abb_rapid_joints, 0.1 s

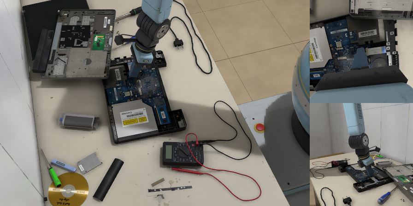R joints 31 70 -2 102 121 16 31, 733 -308 36, 35 4 -94, -4 -100 -5, 0. Camera 883 465 994, -16 -54 -83, -96 29 0
MoveAbsJ [31.1,70.2,-1.8,101.8,121.2,16.3,31.4], vmax, fine, tool0;
g_MoveTo 0.0;

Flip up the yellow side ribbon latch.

MoveAbsJ [31.0,70.6,-1.9,101.5,121.3,16.5,31.4], vmax, fine, tool0;
g_MoveTo 0.4;
